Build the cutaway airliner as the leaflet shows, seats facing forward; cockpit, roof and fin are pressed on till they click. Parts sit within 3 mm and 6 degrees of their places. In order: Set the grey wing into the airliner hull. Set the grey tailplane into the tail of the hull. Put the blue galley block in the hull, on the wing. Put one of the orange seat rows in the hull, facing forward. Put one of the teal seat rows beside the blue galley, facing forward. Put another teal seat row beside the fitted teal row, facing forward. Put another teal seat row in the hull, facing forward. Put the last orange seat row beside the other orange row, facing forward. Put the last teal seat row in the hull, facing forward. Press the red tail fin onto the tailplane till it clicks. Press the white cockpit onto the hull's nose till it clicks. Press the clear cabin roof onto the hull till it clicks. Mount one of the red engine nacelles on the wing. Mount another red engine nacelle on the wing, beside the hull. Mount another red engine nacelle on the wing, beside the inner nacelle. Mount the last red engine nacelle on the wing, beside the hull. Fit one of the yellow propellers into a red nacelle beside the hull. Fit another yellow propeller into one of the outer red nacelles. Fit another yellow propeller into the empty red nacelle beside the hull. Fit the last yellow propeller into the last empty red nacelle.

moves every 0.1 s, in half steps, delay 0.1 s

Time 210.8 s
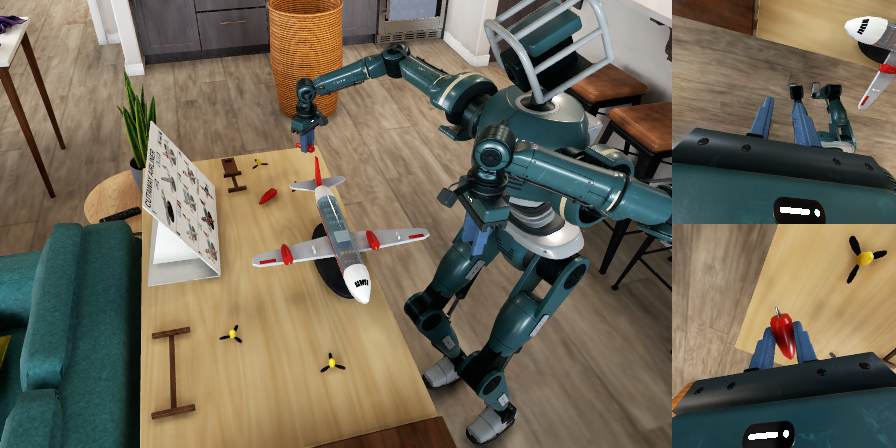C540 R477752653499600501442501418026e548675657 L566677445499600500474500597028e636639422

R548458409499514498500e530496516
R550464403497514499500
R552470400497516499500
R553472401499516498500
R551474400499516498500
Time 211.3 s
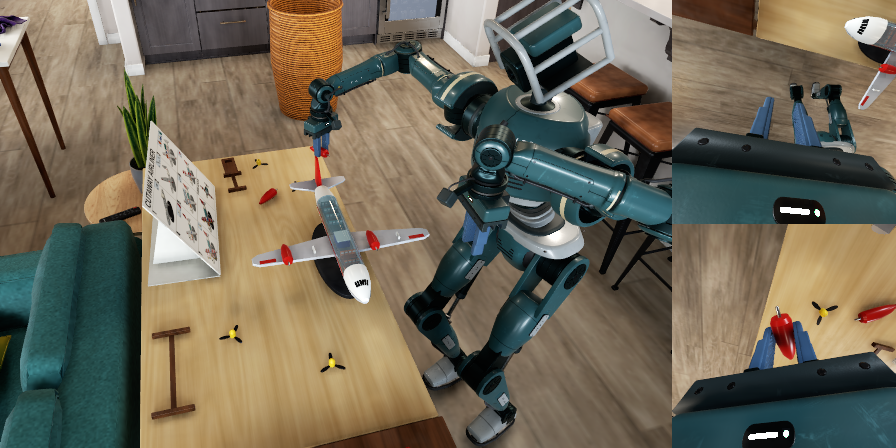C540 R488743631499600500433500426026e556674661 L566677445499600500474500597028e636639422

R551478400499516498500
R552482400499516498500
R552482400499516498500
R552484400499516498500
R552486400499516498500
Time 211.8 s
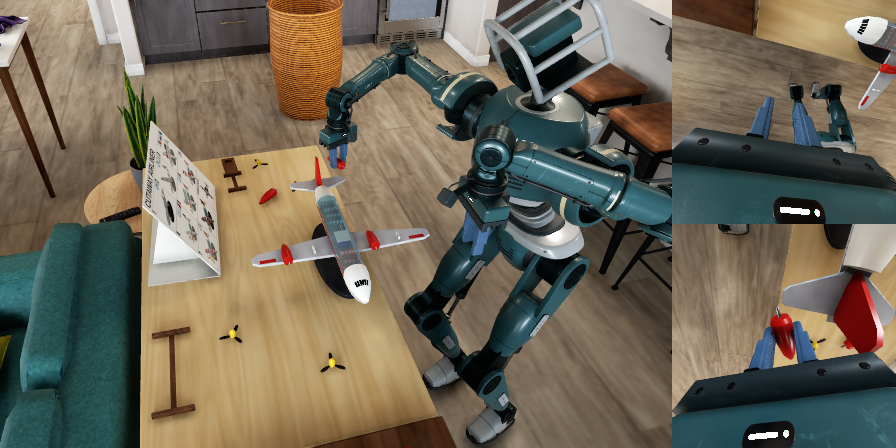C540 R503737603500600500422500437026e552674660 L566677445499600500474500597028e636639422

R551488398498516501500
R552488400498516501500
R552490400499516498500
R552492400499518498500e419512438
R551494398499518498500e417508425
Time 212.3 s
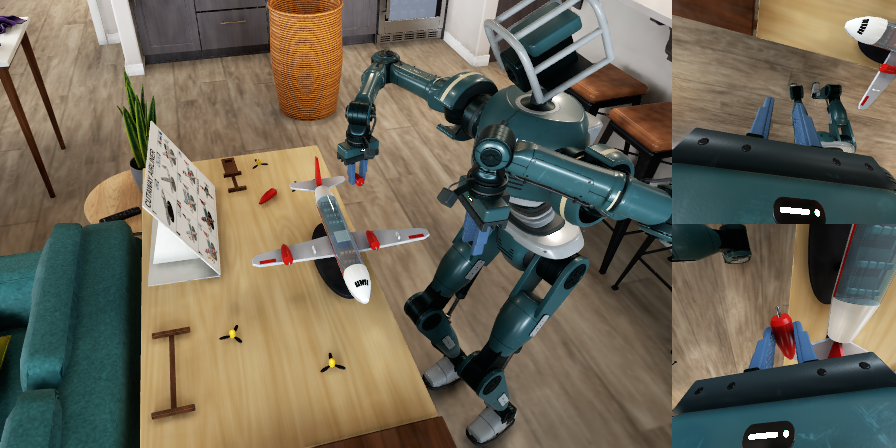C540 R517734576500600500414500449026e538677651 L566677445499600500474500597028e636639422

R551496400500516500500
R552498400500516500500
R552500400498516501500
R551502398497518499500
R551508398497518499500
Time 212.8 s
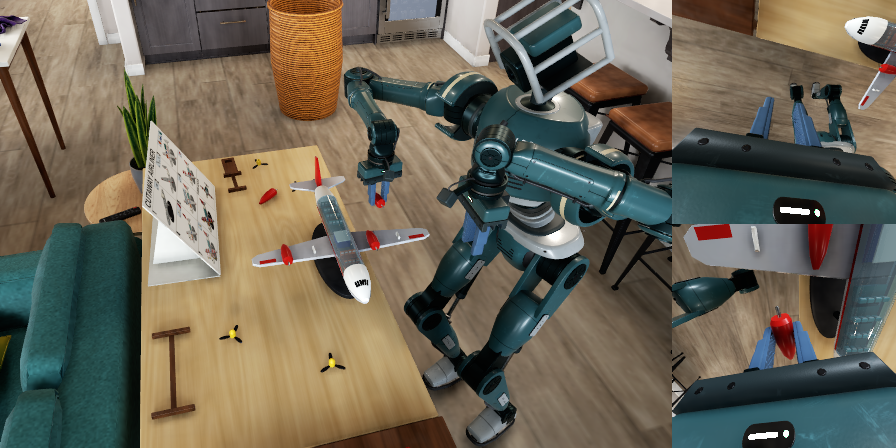C540 R530733550500600499408500461026e517681627 L566677445499600500474500597028e636639422

R550512403499516498500e461508374
R544518415500514500500e474512390
R536520430500512500500e486516411
R525520456e493514447
R512518478497504499500
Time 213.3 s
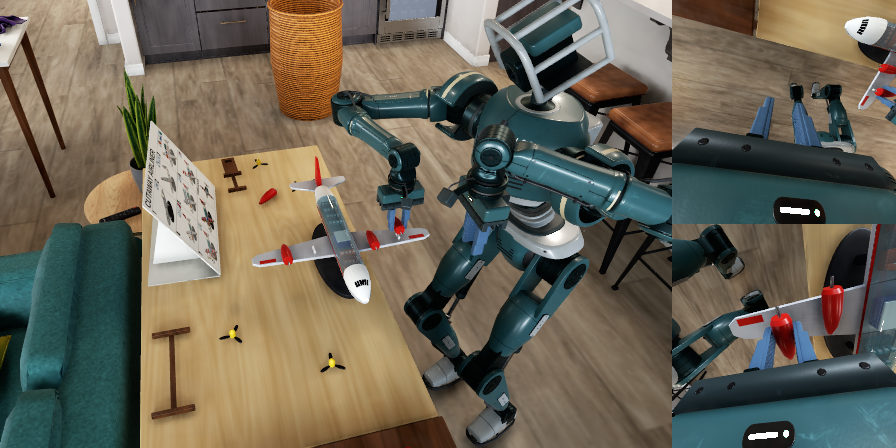C540 R542737528501600500404501474026e508685597 L566677445498600500474500597028e636638422

R504514491
R502508495
hold
hold
R500500500
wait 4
R500502500
R500506500
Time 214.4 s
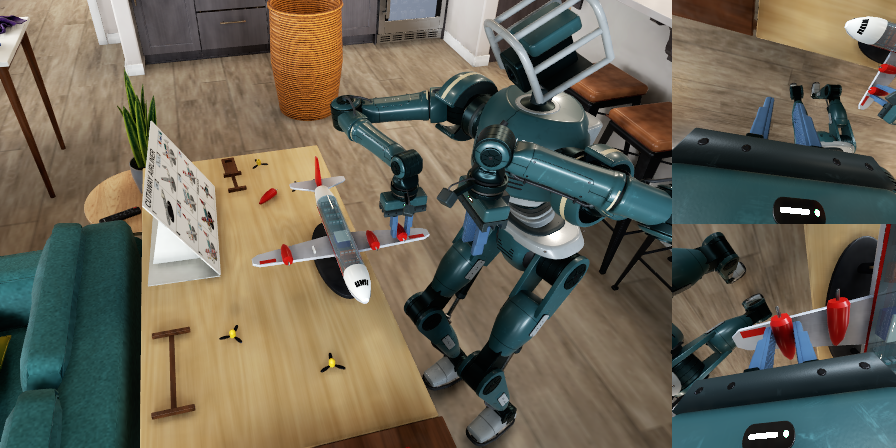C540 R543740526501600498403500475026e508686593 L566677445499600500474500597028e636639422

R500508500
R500506500
R500506500
R500506500
R500506500
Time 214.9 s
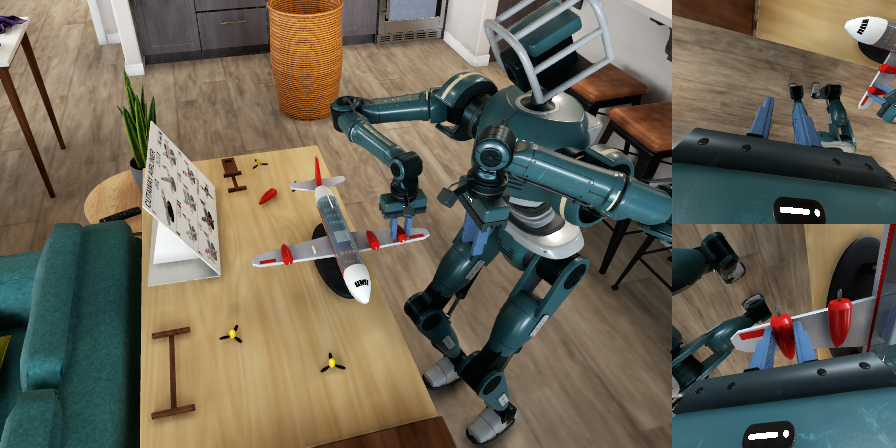C540 R543741526501600498403500475026e508687593 L566677445499600500474500597028e636639422

R500506500
R500506500
R500506500
R500506500
R500506500
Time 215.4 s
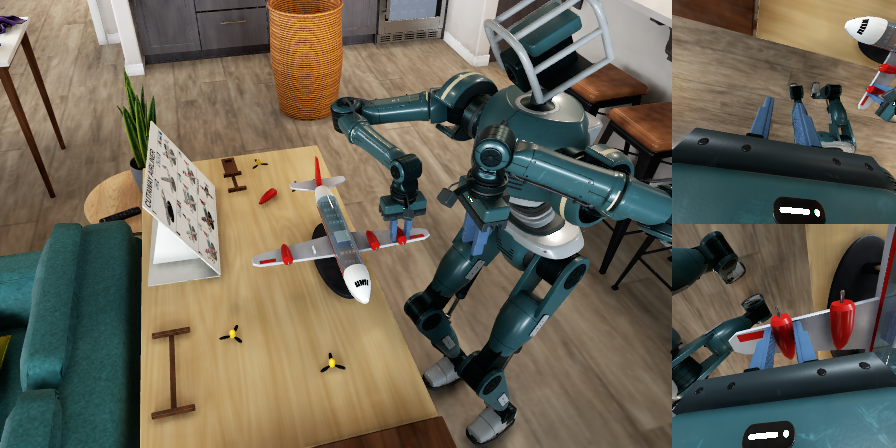C540 R543743526501600499403500475026e508688593 L566677445499600500474500597028e636639422

hold
hold
hold
R500500500500498500511
hold
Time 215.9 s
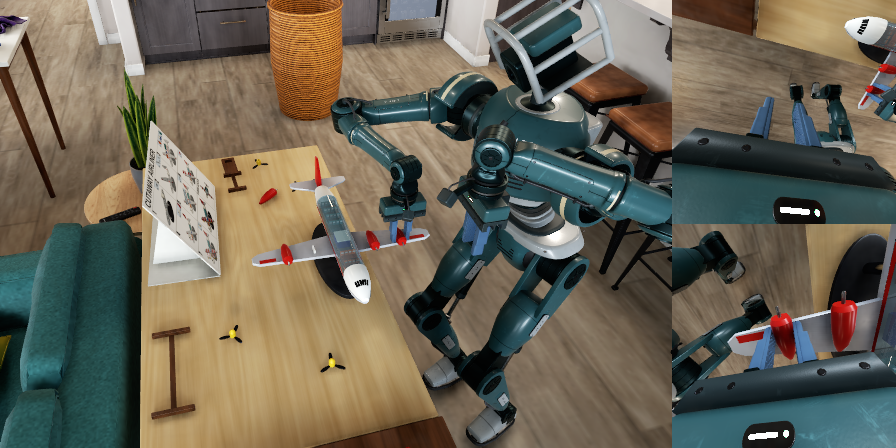C540 R543744526501600499403500475026e508688593 L566677445499600500474500597028e636639422

hold
hold
R500482500
R500448500500502500500
R488436508500504500500
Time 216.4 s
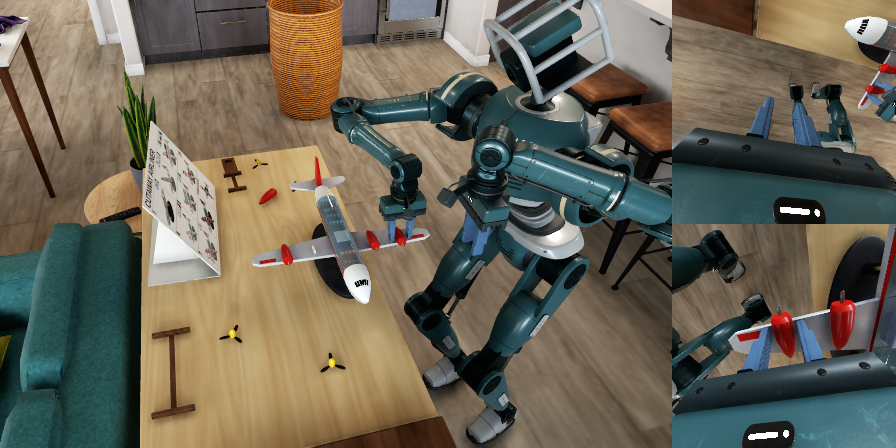C540 R543741526501600499403500474037e508688593 L566677445499600500474500597028e636639422

R468452525500506500500
R442476545502510499500
R421484560502514499500
R408486567500516500504
R407490569501516502500
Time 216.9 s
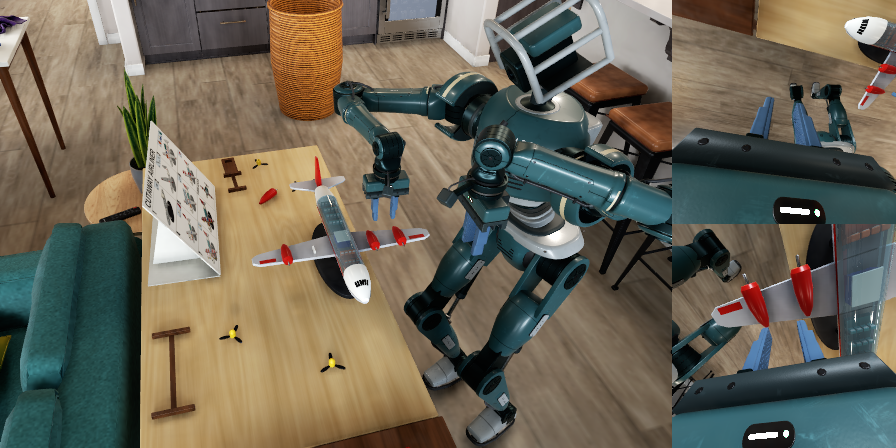C540 R529732536501600499402501482037e509682606 L566677445499600500474500597028e636639422

R406492570501518502500
R407494569500518500500
R406496570502518499500
R406498570503516501500
R405500568501516502500e523492537
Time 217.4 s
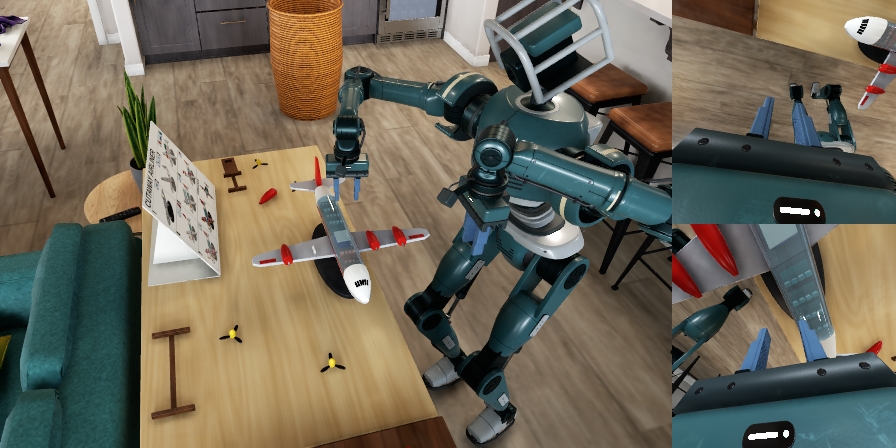C540 R505730554501600499400501498041e517680627 L566677445498600500474500597028e636639422

R406502570501516502500e521492532
R406506570501518502500e517494525
R407508569500518500500e510498515
R406510570500516500500
R407514569501516502500
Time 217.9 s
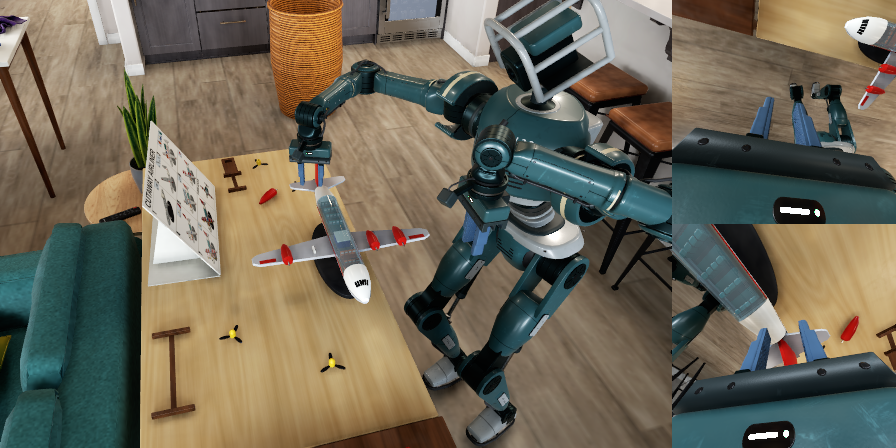C540 R480731572501600500401501513041e522679634 L566677445499600500474500597028e636638422

R406518568501516502500
R408524567501516502500
R410534566501516502500
R413546562501516502500
R426558553501514502500
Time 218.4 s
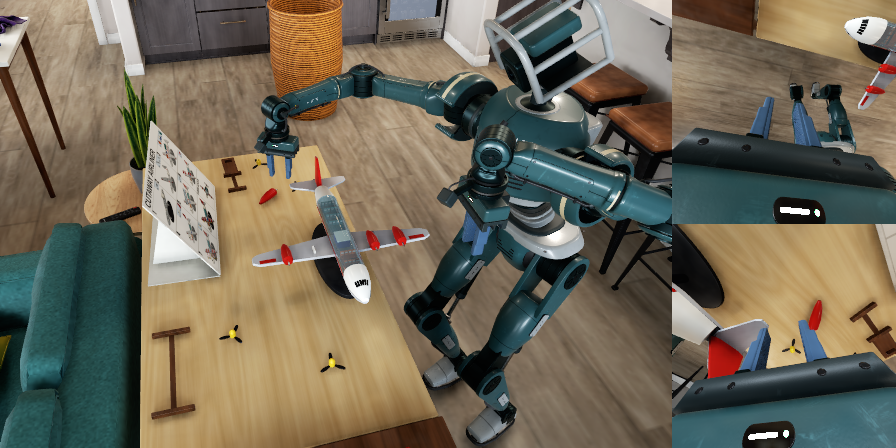C540 R457738591500600500404500527041e520680632 L566677445498600500474500597028e636639422

R447564538501510502500
R466558522
R484546508
R494530501500500500500
hold
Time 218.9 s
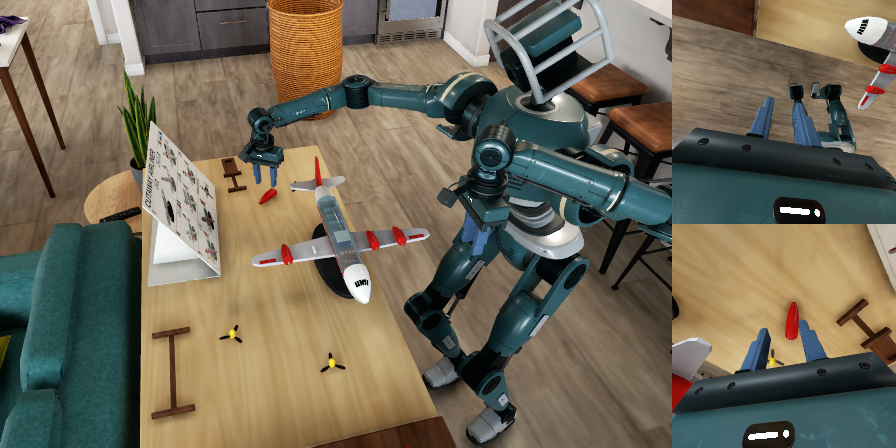C540 R446751599500600501406500533041e516685624 L566677445498600500474500597028e636639422

hold
hold
hold
B501501499
B505504494
B513511484
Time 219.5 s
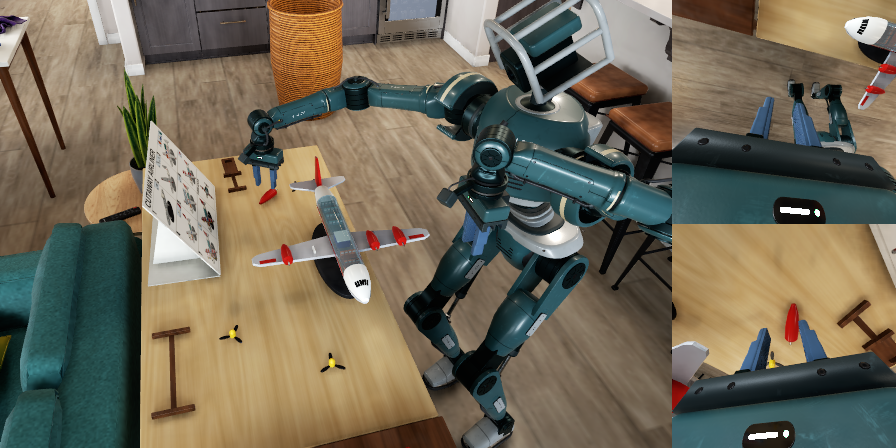C540 R446752598500600501406500533041e516686624 L566677445499600500474500597028e636639422

R499502498 B523518473
B532525463
B538529456
B541532451
B541532451
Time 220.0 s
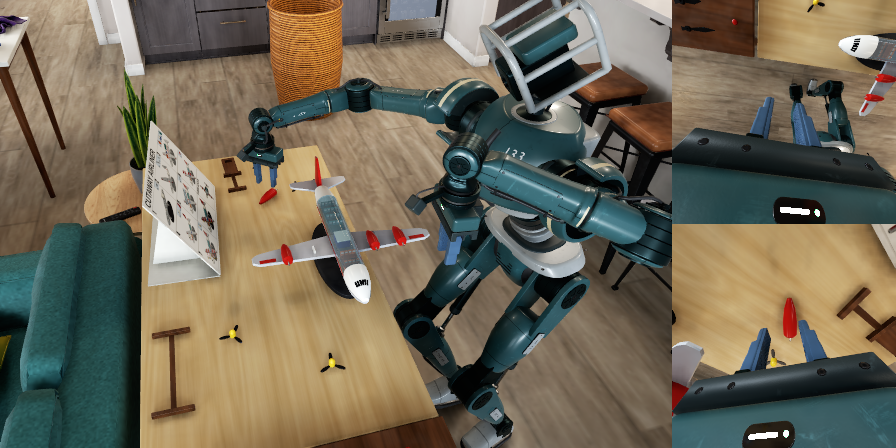C540 R446752602500600501409500542041e518686620 L550677437498600500484500599028e617639407

B538530455
B533525461
B525519470
B515512480
B506505492
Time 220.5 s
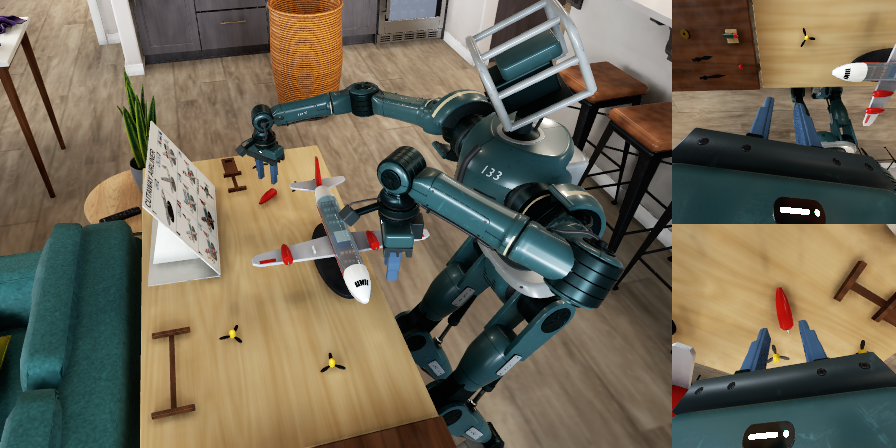C540 R447752606500600501416500555041e521686614 L526677428499600500498500600028e586639389

hold
hold
hold
hold
R500502500
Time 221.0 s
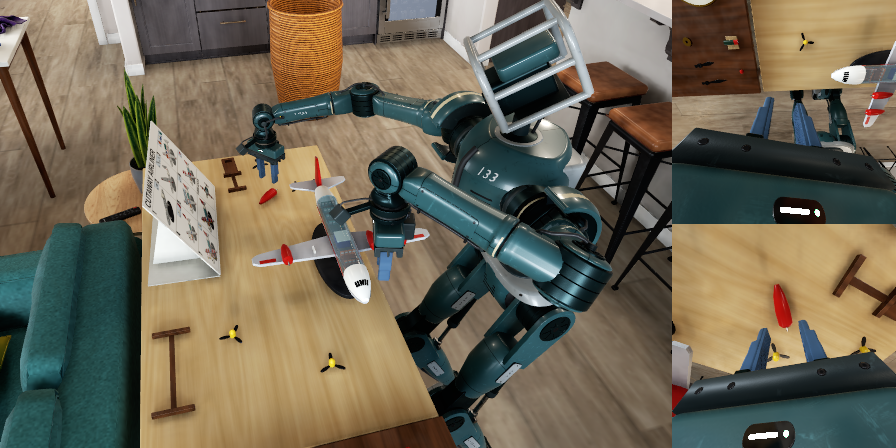C540 R448752608500600501418500557041e521686613 L522677428499600500501500600028e584639387

R500518500
R499534498
R499536498
R499526498
R500516500
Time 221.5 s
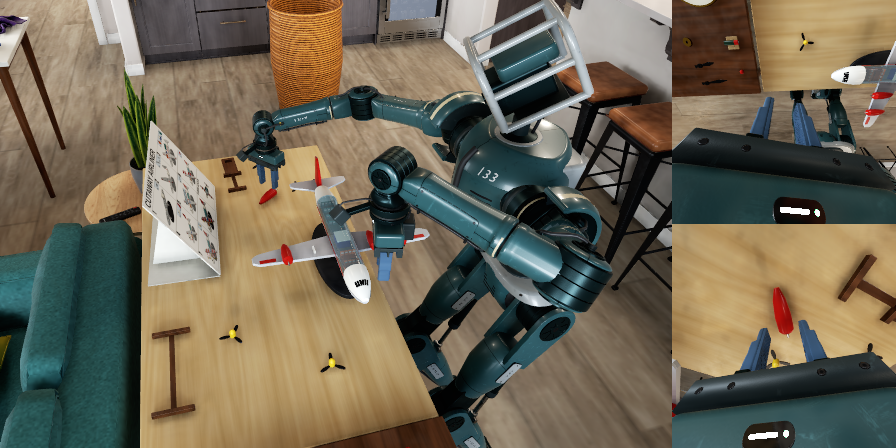C540 R448758607500600501418500557041e521688612 L522677428498600500501500600028e584639387

R500508500
hold
hold
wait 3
R500510500
R500522500
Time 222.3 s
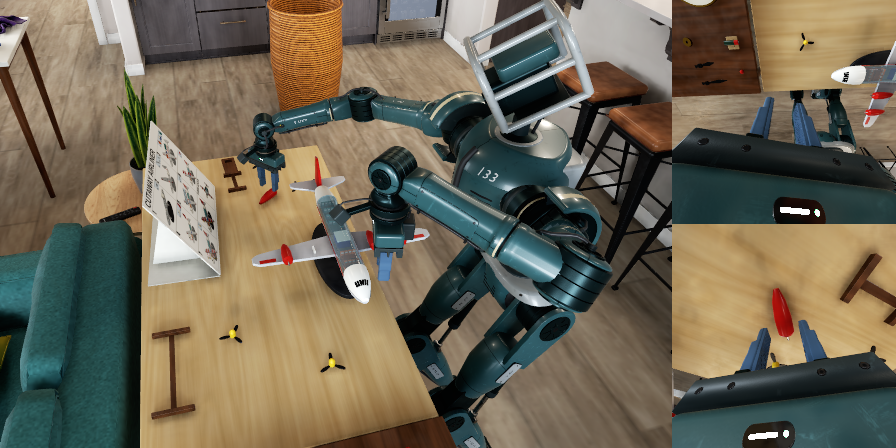C540 R448760607500600501418500557041e521689612 L522677428498600500501500600028e583639387

R499530498
R499530498
R500526500
R501522502
R500516500
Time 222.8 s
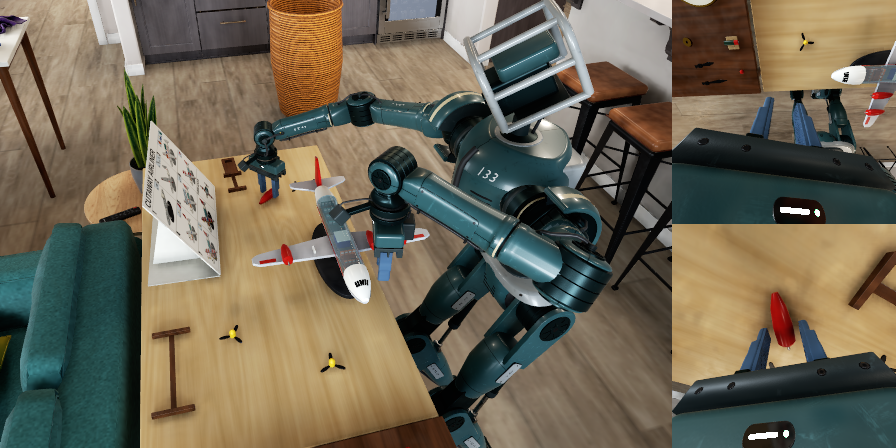C540 R448766607500600501418500557041e520692610 L522677428498600500501500600028e583639387

R499510498
hold
R500502500
R500500500500502500474
hold
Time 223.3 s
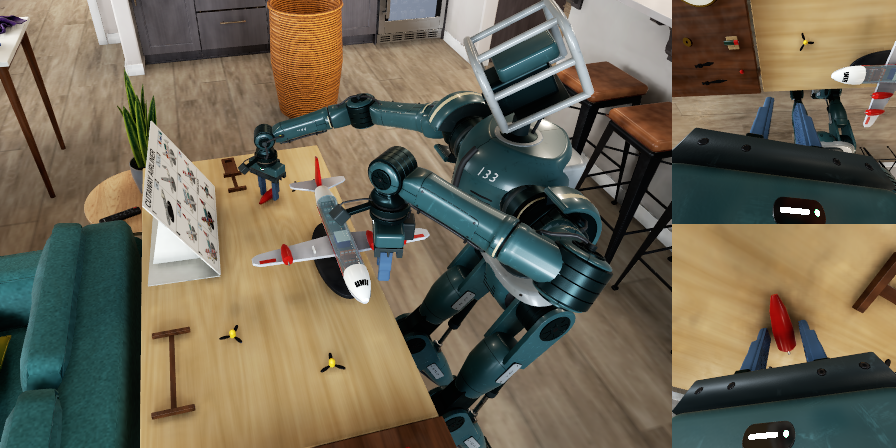C540 R448769607500600501418500557041e519693609 L522677428498600500501500600028e583639387

hold
hold
hold
hold
hold
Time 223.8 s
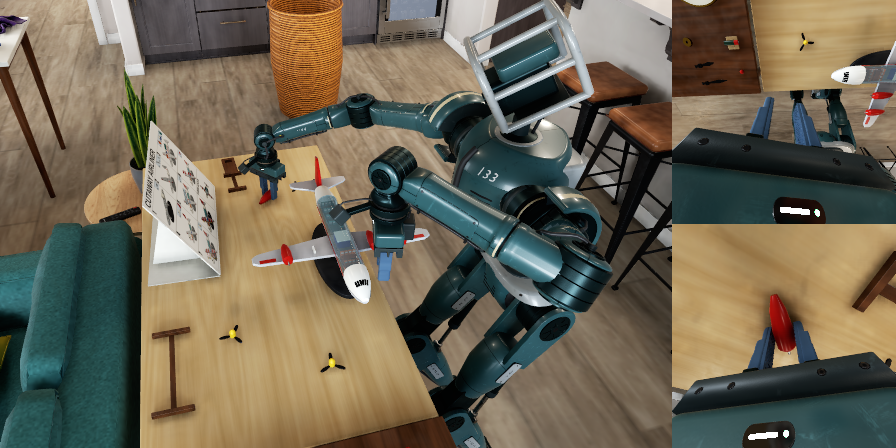C540 R448769607500600501418500557027e519693609 L522677428498600500501500600028e583639387

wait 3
R504484491500506500500
R511466477500516500500
R520454452500534500500
R529452429500550500500
R536452412500560500500
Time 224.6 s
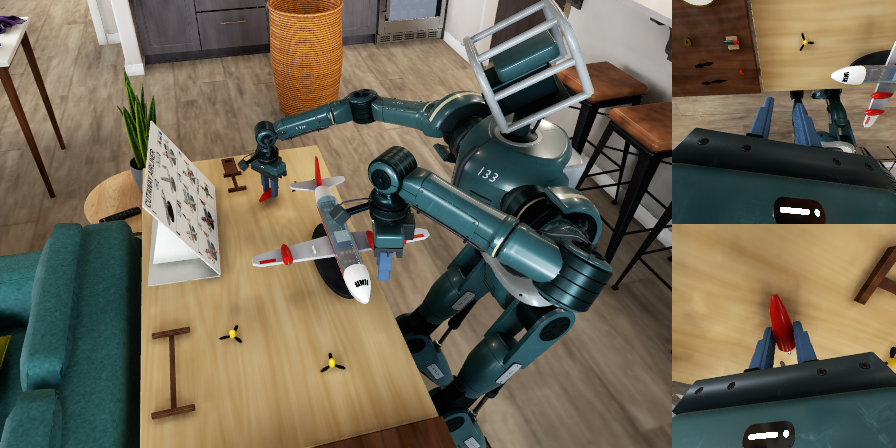C540 R449763602500600501426499567026e522690612 L522677428498600500501500600028e583639387

R540452406499566498500
R542456401501570497500
R542460401501570497500
R542460398500572500500
R543462400500572500500
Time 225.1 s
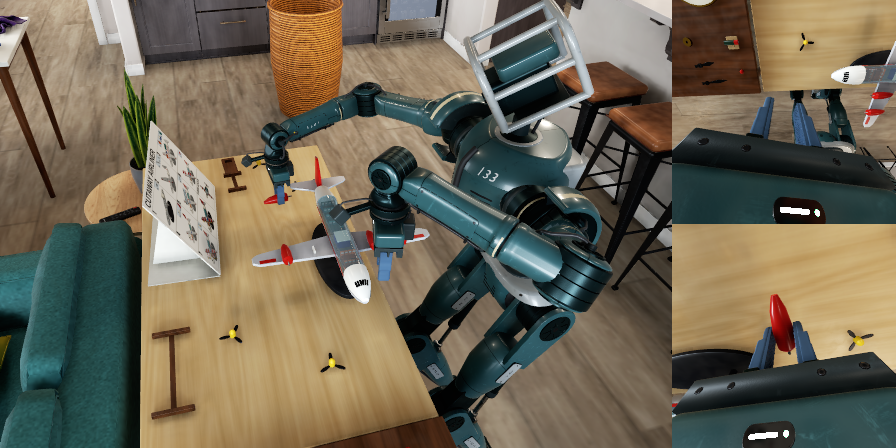C540 R459751578500600501474499597026e523687615 L522677428499600500501500600028e583639387

R542466398499572498500
R542468398499572498500e474494471
R542470398502572499500e467490461
R542470398502574499500e468498458
R543472395500574500500e466504450
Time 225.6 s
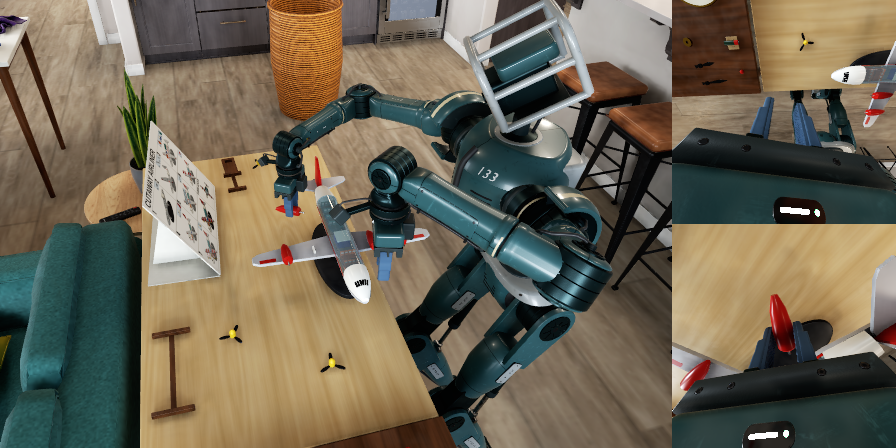C540 R470742551500600501537499593026e517685609 L522677428498600500501500600028e583639387

R544476397500574500500e465502444
R544480397500574500500
R542486398501574497500
R538496407500566500500
R530506427500554500500
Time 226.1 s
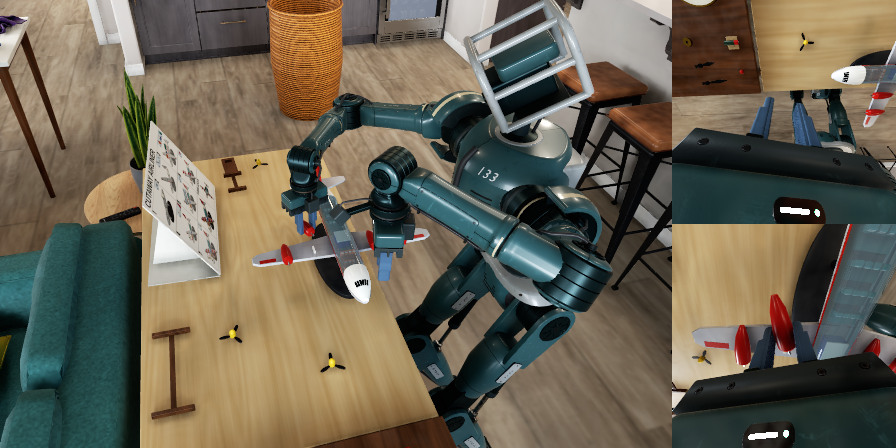C540 R482736524501600501586498551026e508686593 L522677428498600500501500600028e583639387

R521516453500534500500
R511518477499518498500
R504514491500508500500
R500508496500504500500
hold
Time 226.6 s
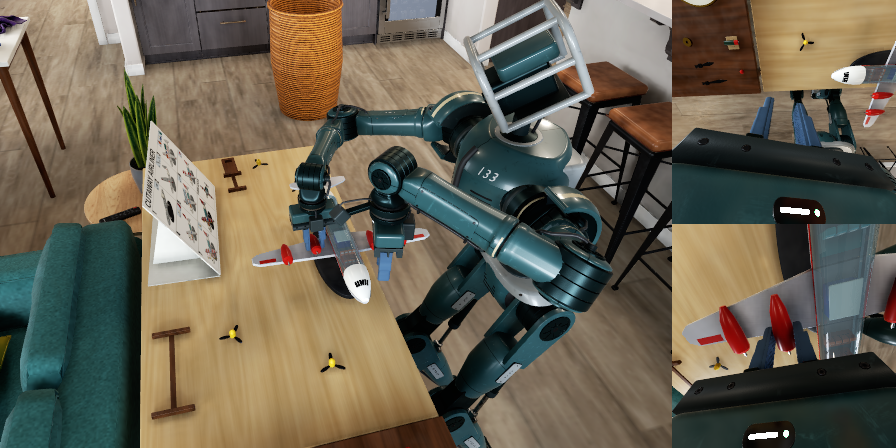C540 R487739512502600501597498525026e505689584 L522677428498600500501500600028e583639387

hold
hold
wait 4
R500502500
R500506500497500504500
R502508499
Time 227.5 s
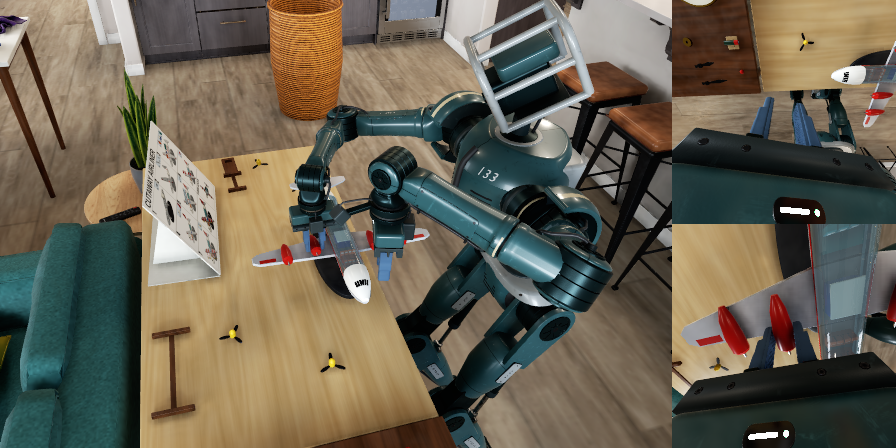C540 R487740512502600501597498524026e505689584 L522677428498600500501500600028e583639387

R503506501
R500506500
hold
R500506500
R500506500
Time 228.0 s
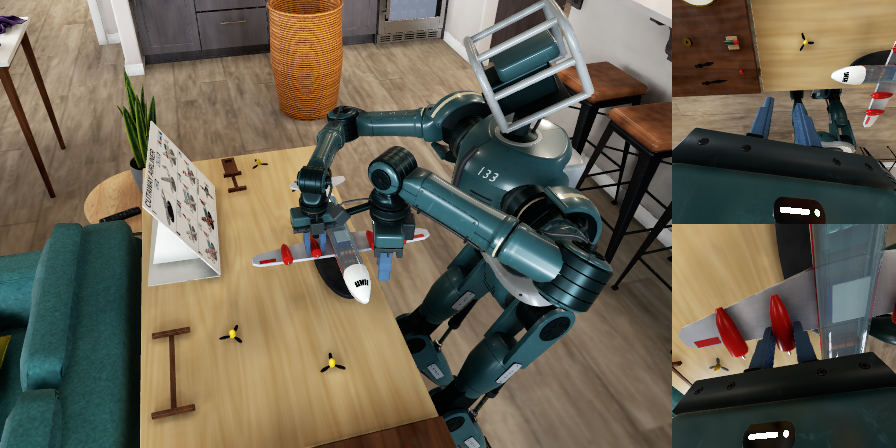C540 R487742512500600500597500524026e506690585 L522677428498600500501500600028e583639387

R500506500
R500506500
R500506500
R500506500
R500504500
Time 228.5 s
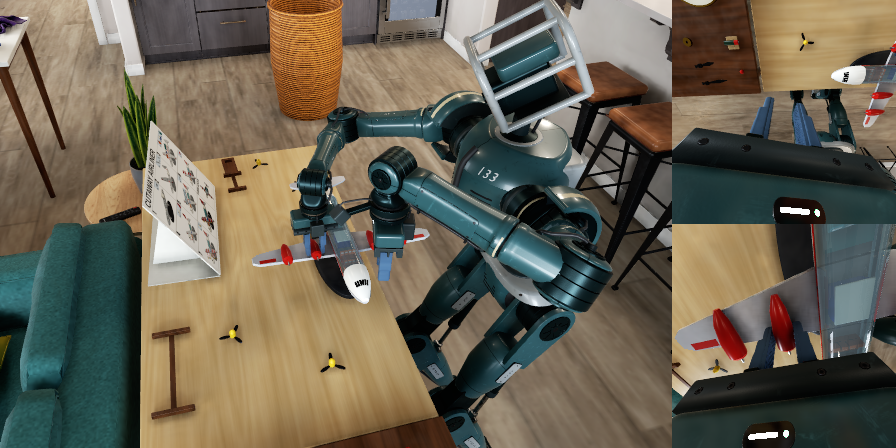C540 R487744512500600500597500524026e506691585 L522677428498600500501500600028e583639387

hold
hold
R500502500498500501511
hold
hold
hold
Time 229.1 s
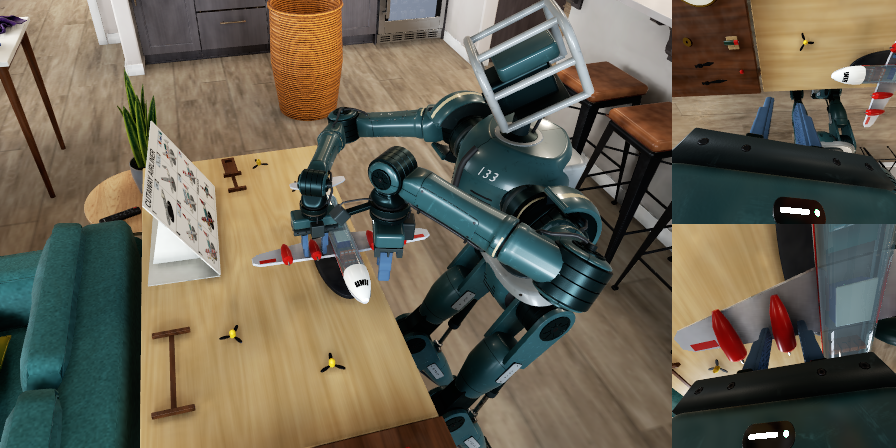C540 R487744512500600499597500524037e506691585 L522677428498600500501500600028e583639387

hold
R500478500 L491508505501492502500
R500444500502500499500 L477522512504482504500
R496430511 L458542519508466507500
R494444528 L441558525513452509500
R487454549 L429568532516442510500
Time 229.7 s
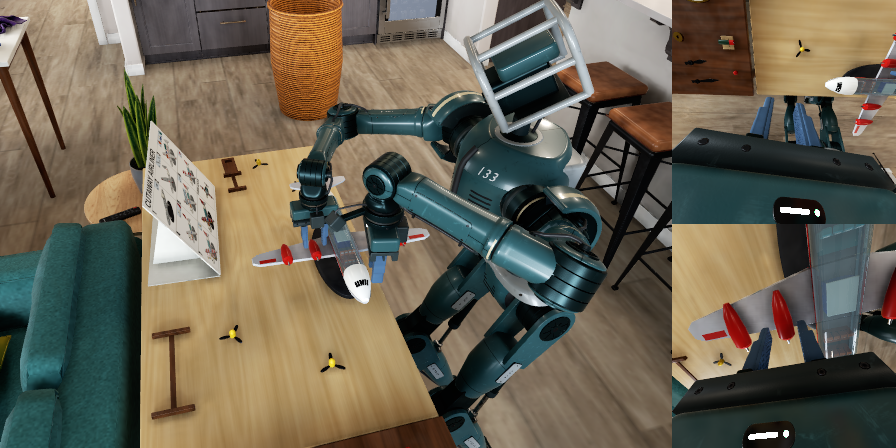C540 R487735513500600500597500525037e505687585 L518682430496600503488497599028e581640388

R482450563 L422574537519438511500e462514513
R483446564 L421576538522436512500e458516515
R487452558 L420576536525434510500e456520515
R489462546 L417576535526434507500
R491476531 L418576537528436506500
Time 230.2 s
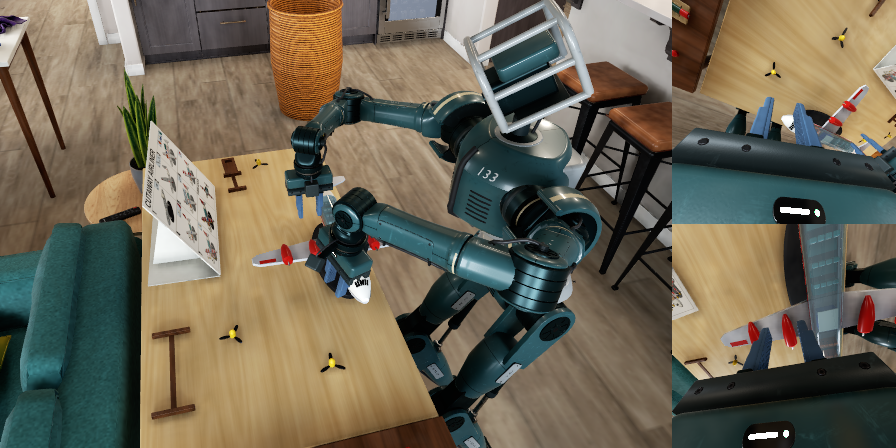C540 R483724526500600499597500524037e509682596 L500698438484598513444481581028e570644391

R495486516 L420576536529438503500
R496494506 L420576536532438502500
L418576537534438501500
R500502500 L418576537536438500500
L420574536535440498500e450548534
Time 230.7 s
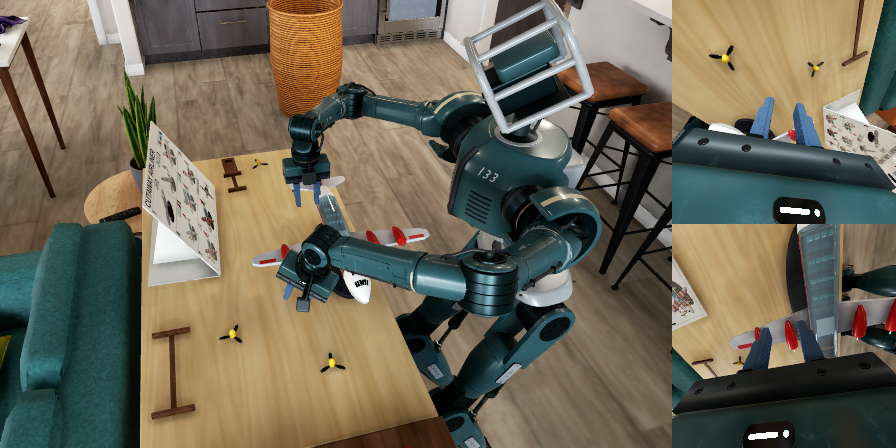C540 R482719532500600500597500524037e510680599 L477720448470592526410464525028e557654397

L420574536537440497500e447550542
L418574537540442495500e452562542
L417576535542444494500e454576546
L419574534543446492500e458584550
L417574535545446491500e460590563
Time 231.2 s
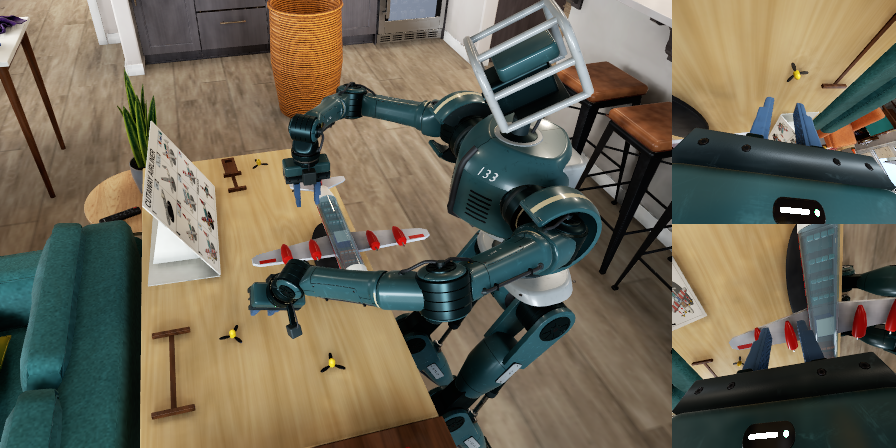C540 R482719532500600500597500524037e510680599 L456739457457583537411469466028e544669407

L424566532542452490500e469588567
L434560529536458491500e477586570
L450544521528470493500
L467528514521480496500
L480514505513488498500
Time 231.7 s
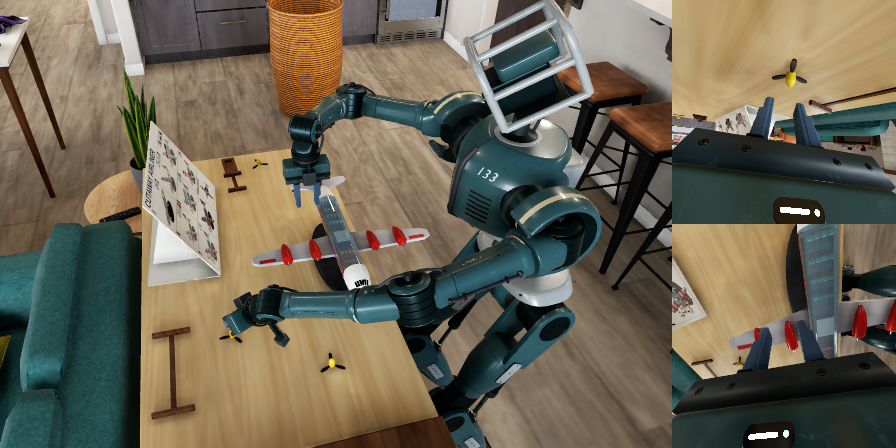C540 R482719532500600500597500524037e511680599 L440755464449574544429493430028e536690424

L490508503506494499500
L496504502
L500502500500498500500
hold
hold
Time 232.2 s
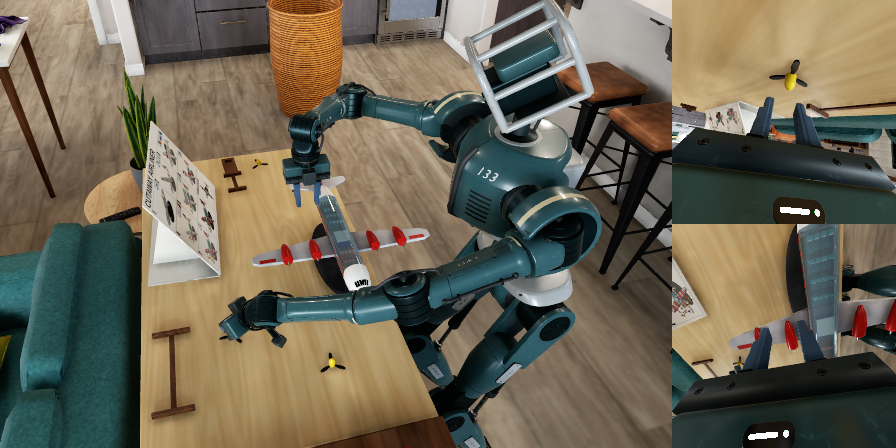C540 R482719532500600500597500524037e510680599 L436758465447571546435500424028e536694428

hold
L501510497
L502522495500498500500
L502534495
L501536497
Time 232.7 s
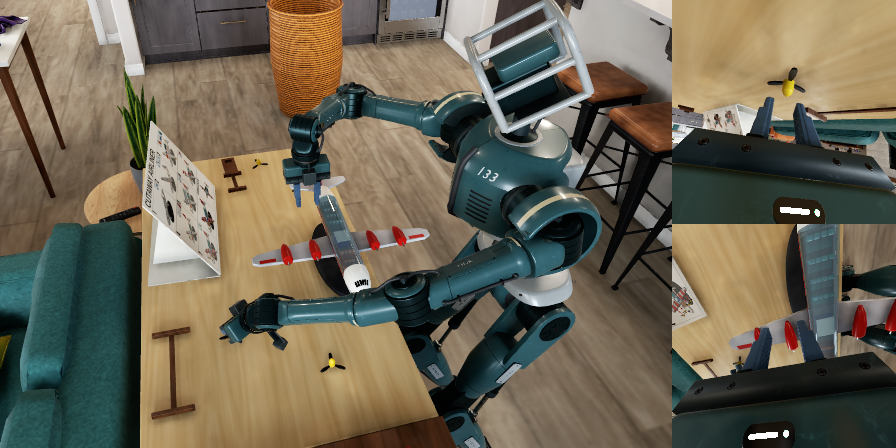C540 R482719531500600500597500524037e510680599 L437761465446571545436500423028e536696428

L501530502
L501516502
hold
hold
L500500500500500500478
hold
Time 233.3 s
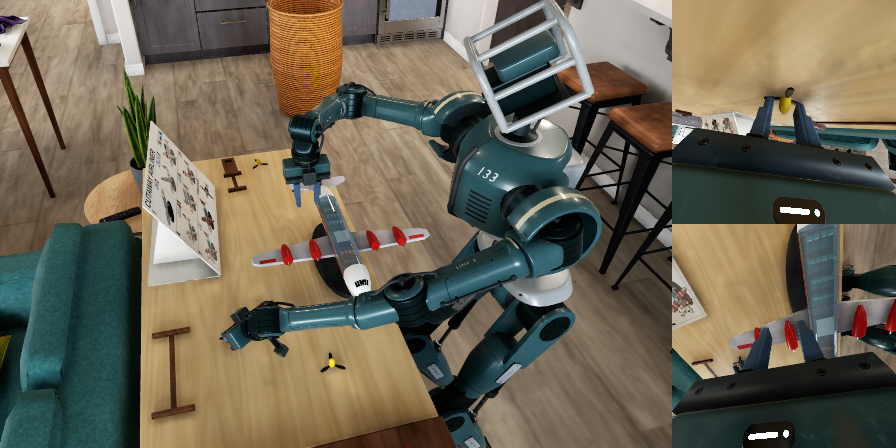C540 R482719531500600500597500524037e510680599 L437766464446571545436500423028e536700432

hold
hold
hold
hold
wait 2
R507508514500500500463 L510486506506494495500
